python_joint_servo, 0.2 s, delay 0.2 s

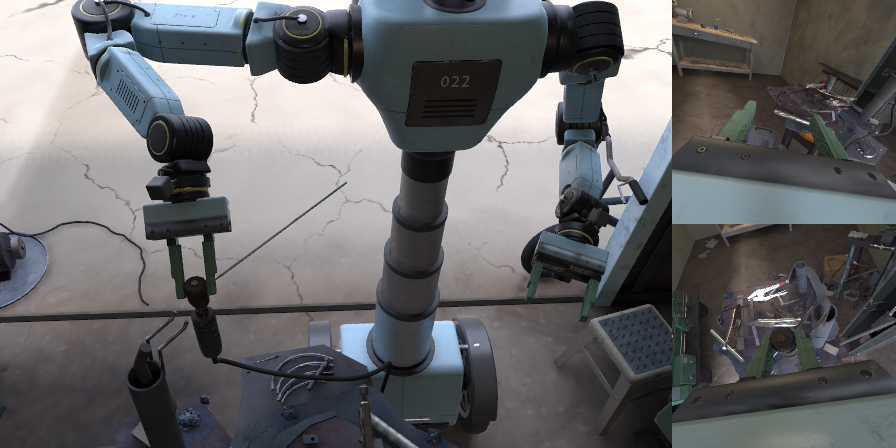R joints 71 101 -76 136 -123 44 45, 405 -394 330, 76 9 -64, 11 -99 -1, 30. L joints -31 20 -8 134 -141 17 -24, 359 161 194, 89 -45 -11, -45 -89 1, 75. Torso joints 449. Camera 909 -221 989, -68 3 -73, 4 100 0
right.servo_j([1.247, 1.768, -1.320, 2.382, -2.146, 0.761, 0.789])
right.gripper.move(0.030)
left.servo_j([-0.534, 0.352, -0.132, 2.333, -2.468, 0.303, -0.426])
left.gripper.move(0.075)
torso.move(0.449)

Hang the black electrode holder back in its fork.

right.servo_j([1.246, 1.768, -1.314, 2.368, -2.124, 0.752, 0.759])
right.gripper.move(0.000)
